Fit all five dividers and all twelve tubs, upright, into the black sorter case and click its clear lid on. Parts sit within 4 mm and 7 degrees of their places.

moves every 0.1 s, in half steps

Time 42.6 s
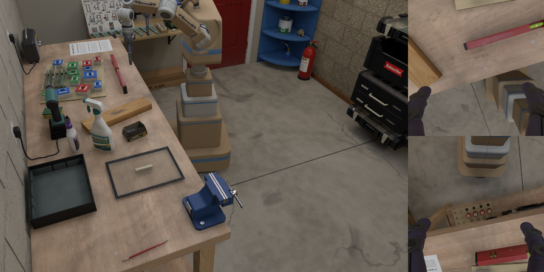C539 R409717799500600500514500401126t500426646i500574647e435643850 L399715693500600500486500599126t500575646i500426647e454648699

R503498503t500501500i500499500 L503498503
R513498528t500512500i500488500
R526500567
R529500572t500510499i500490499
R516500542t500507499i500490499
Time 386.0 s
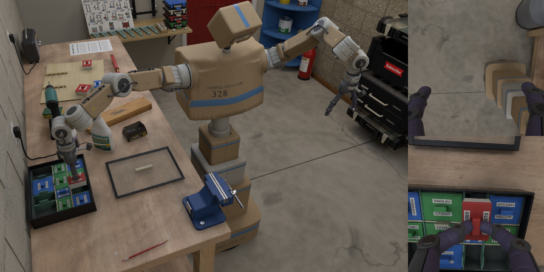C539 R376743486499600499541500409006t500489645i500511646e418666534 L651705555500600500408500460126t500575646i500426647e631638606

R502512507
R502522507
R502528505
R502536505
R502540505
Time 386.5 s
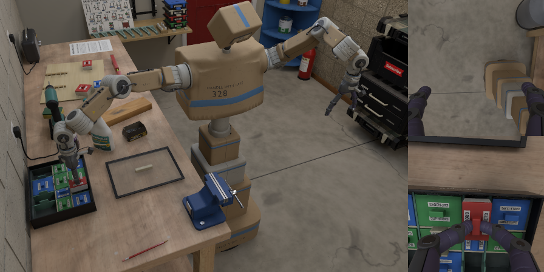C539 R376750486499600499541500409005t500489645i500511646e416669534 L651705555500600500408500460126t500575646i500426647e631638606

R501538503
R501534503
R501522504
R502512505
hold
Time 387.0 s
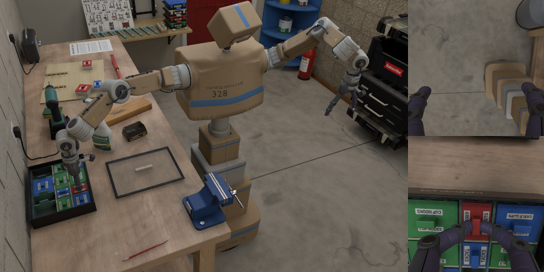C539 R376758486499600499541500409005t500489645i500511646e415673533 L651705555500600500408500460126t500575646i500426647e631638606

hold
hold
R502498505501500498500t500516492i500476488
Rt500506498i500491497
Rt500499500i500501500
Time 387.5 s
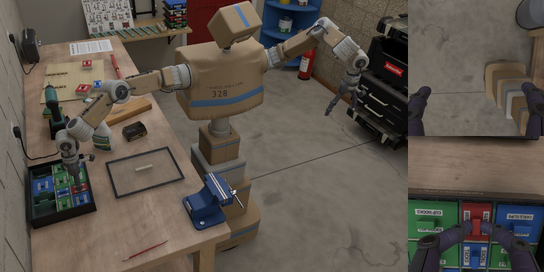C539 R376758486500600499541500409007t500488645i500512646e415673533 L651705555500600500408500460126t500575646i500426647e631638606

Rt500497500i500503500
hold
hold
R501496503t500499500
R501482504
R500464506t500499500i500501500
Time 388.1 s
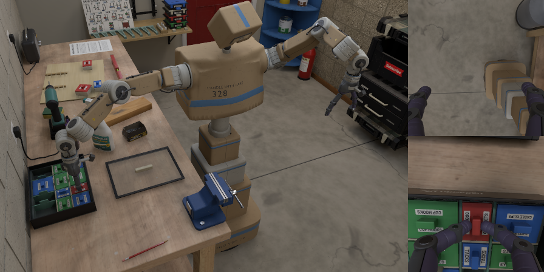C539 R376757486500600500541500409012t500486645i500514646e416673533 L651705555500600500408500460126t500575646i500426647e631638606

R498446516500498500500
R495434530501494498500i500501500
R486434557502488494500t500499501
R475434580505482493500t500498501i500502501
R468434599505478491500
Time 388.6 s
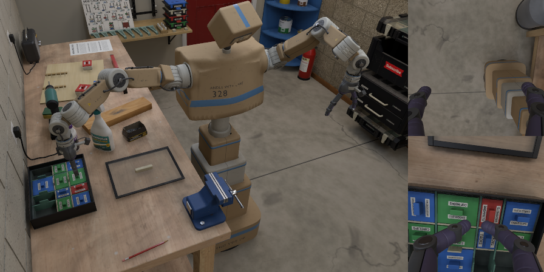C539 R372743496503600500548499412015t500484646i500515646e413663540 L651705555500600500408500460126t500575646i500426647e631638606

R467428607507476492500
R464426615508476490500
R465426613510476491500
R464426615510474491500
R466426611509474493500t500499500
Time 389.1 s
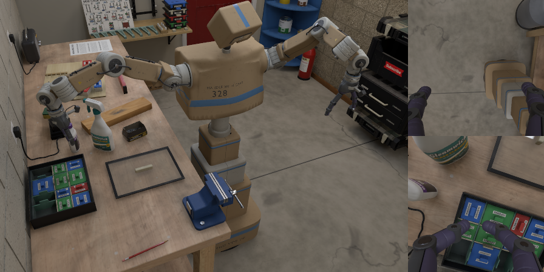C539 R363725523510599507565499424016t500483646i500516647e410652551 L651705555500600500408500460126t500575646i500426647e631638606

R463426612511474493500
R464428608512476491500
R469434597511478493500
R474444582508482495500
R481456563508486496500
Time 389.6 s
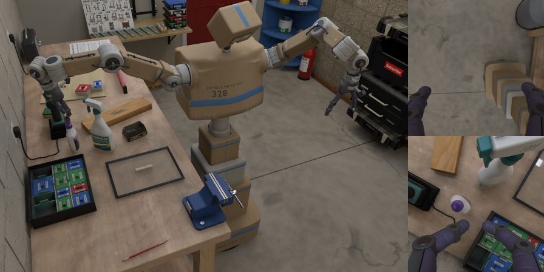C539 R354709548514598516578499438017t500482646i500516647e409650557 L651705555500600500408500460126t500575646i500426647e631638606

R488470545505490498500
R495484524
hold
hold
hold
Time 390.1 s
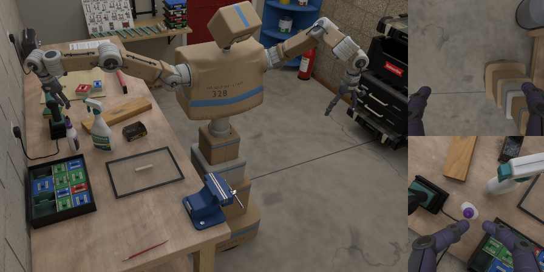C539 R352705554514597519581499441017t500482646i500516647e408650558 L651705555500600500408500460126t500575646i500426647e631638606

hold
hold
R501498503
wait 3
B498501500
B491502500
B481505500
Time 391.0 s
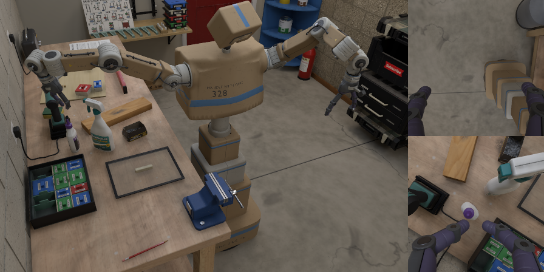C539 R352706554514597519581500441017t500482646i500516647e408650559 L651705555500600500408500460126t500575646i500426647e631638607

B470508500
B460510499
B451512499
B444514499
B437516499
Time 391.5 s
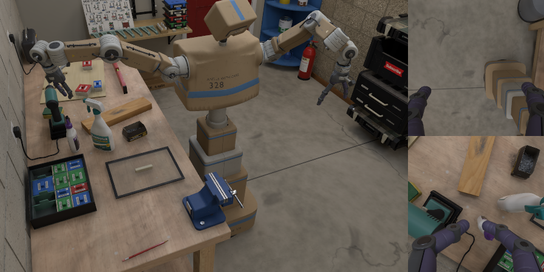C539 R348706577514597519581500441017t500482646i500516647e404650581 L647704577500600500408500460126t500575646i500426647e628637629

B432517499
B430517499
B430517499
B431518499
B435517500
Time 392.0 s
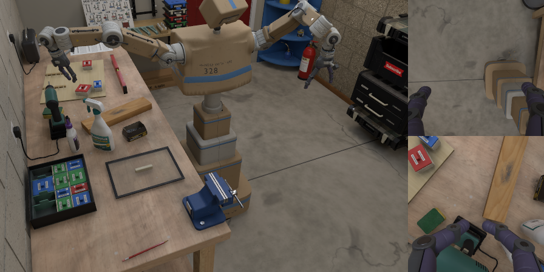C539 R341706613514597519581499441017t500482646i500516647e398650617 L641704613500600500408500460126t500575646i500426647e621638664

B439515500
B446513499
B454512499
B463510499
B472507500
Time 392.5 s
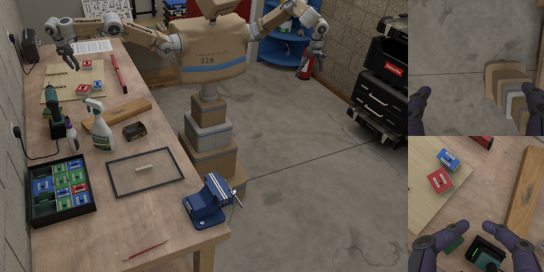C539 R337706641514597519580499441017t500482646i500516647e393650644 L637704639500600500408500461126t500575646i500426647e617638690

B484504500
hold
hold
hold
hold
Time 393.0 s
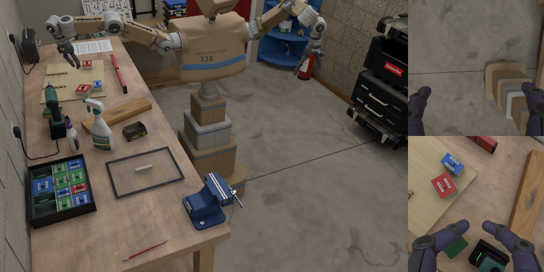C539 R337706644514597519580500441017t500482646i500516647e393650648 L636705643500600500408500461126t500575646i500426647e616638694

hold
hold
hold
hold
R499510515503496499500
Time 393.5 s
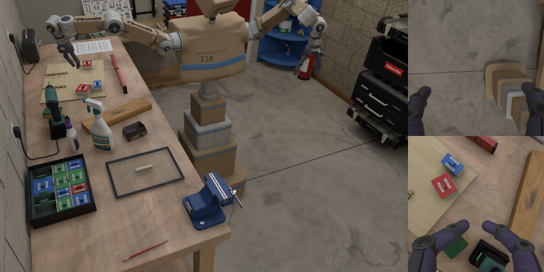C539 R337706644514597519580500441017t500482646i500516647e393650648 L636705643500600500408500461126t500575646i500426647e616638694

R494526528503490497500
R490550545506482496500
R485568558508474495500
R481586574513466494500
R478598583515462493500
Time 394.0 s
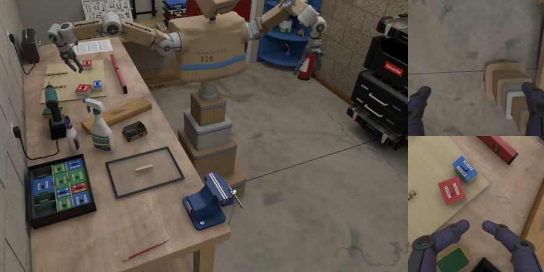C539 R333720656515595527590499456017t500482646i500516647e390654650 L636705643500600500408500461126t500575646i500426647e616638694

R477604587517460495500
R477600585516462497500
R480592578515466499500
R484578567515470499500
R488562549511476500500
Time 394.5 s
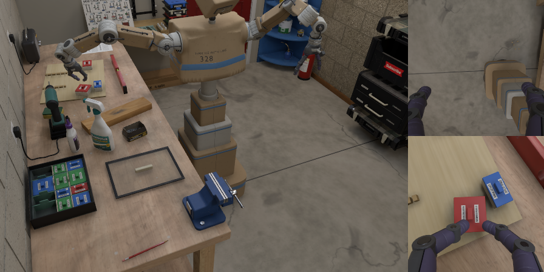C539 R327745676507590544599499485018t500482646i500517647e384664652 L636705643500600500408500461126t500575646i500426647e616638694

R492542533506486500500
R496522518
R499506508501498503500
hold
hold
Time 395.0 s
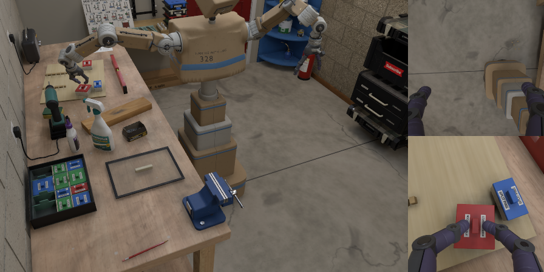C539 R326751680504588547600500491018t500482646i500517647e383667653 L636705643500600500408500461126t500575646i500426647e616638694

R501506503t500498500i500503500
R499514502
R499522502t500498500
R499520502
R501516503
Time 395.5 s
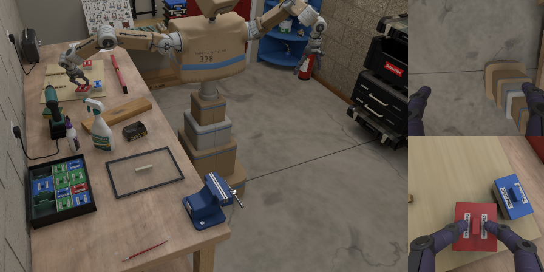C539 R326755680504588547600500491023t500480646i500519647e382670653 L636705643500600500408500461126t500575646i500426647e616638694

R501510503
hold
hold
hold
Rt500504500i500495500
hold
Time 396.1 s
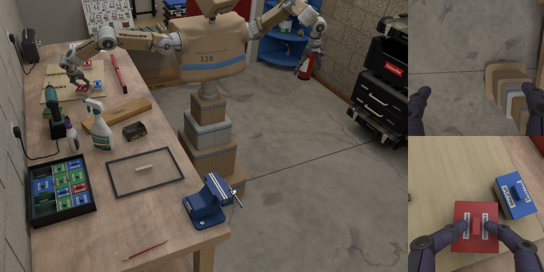C539 R326757680504588547600500491021t500481646i500519647e382671653 L636705643500600500408500461126t500575646i500426647e616638694

Rt500504500i500495500
Rt500504500i500495500
Rt500504500i500495500
Rt500504500i500495500
Rt500501500i500499499
Rt500508496i500487494
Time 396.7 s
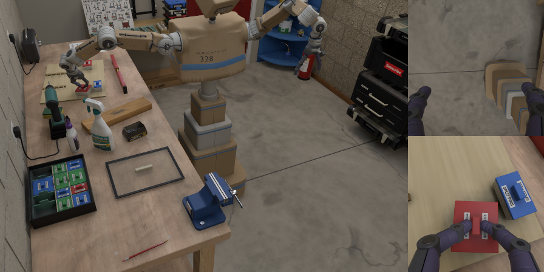C539 R326756680504588547600500491009t500487646i500513647e382671653 L636705643500600500408500461126t500575646i500426647e616638694

Rt500517491i500475486
Rt500519490i500471484
R501490503t500512495i500480491
R501474503t500508497i500485494
R501452503t500509496i500484493
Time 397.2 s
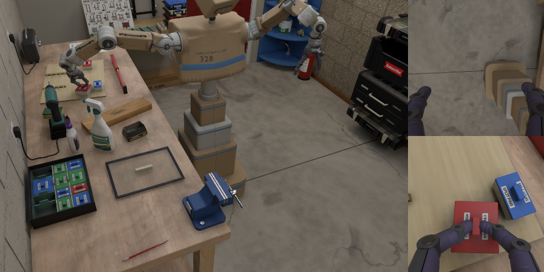C539 R326755680504588547600500491007t500488645i500511646e382670653 L636705643500600500408500461126t500575646i500426647e616638694

R501430503t500509496i500485494
R502416494500494500500t500510496i500484493
R502414484500488500500t500513494i500481490
R500418464500476500500t500515493i500477488
R498416442500464500500t500517491i500474486
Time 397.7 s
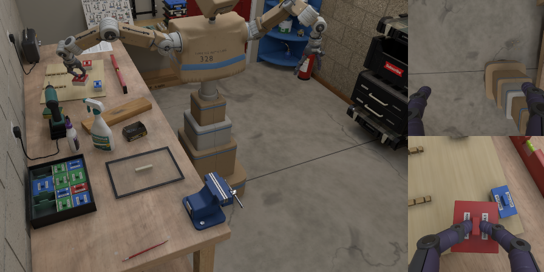C539 R325736676499588547600500500006t500488645i500511646e388658650 L636705643500600500408500461126t500575646i500426647e616638694

R498414425501452498500t500519490i500472484
R497412416501446498500t500521489i500469482
R498410412498446499500
R498406412498446499500
R497406416498444499500
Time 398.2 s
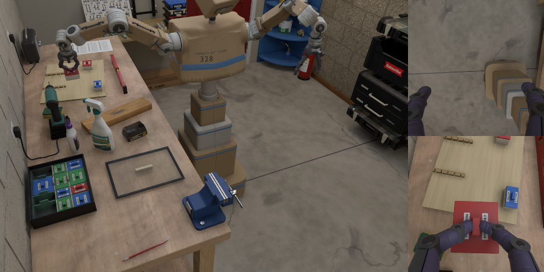C539 R324714654479588542590500545006t500489645i500511646e401645641 L636705643500600500408500461126t500575646i500426647e616638694

R496410418500444500500
R495414421500450500500
R498426431498456499500
R498440446498464499500
R498456465498474499500
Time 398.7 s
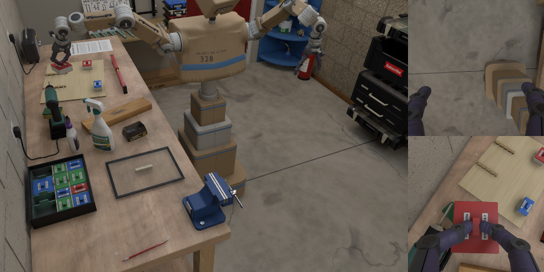C539 R323695634464588530563500577006t500489645i500511646e409639639 L636705643500600500408500461126t500575646i500426647e616638694

R499470480500486500500
hold
R502494501
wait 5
R502496505
hold
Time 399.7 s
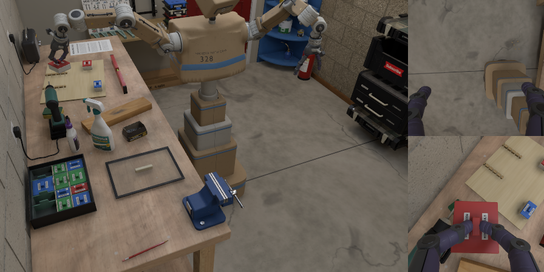C539 R323692631462588528559499581006t500489645i500511646e409639639 L636705643500600500408500461126t500575646i500426647e616638694

hold
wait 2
B503500500
B508499500
B513498500
B517497500
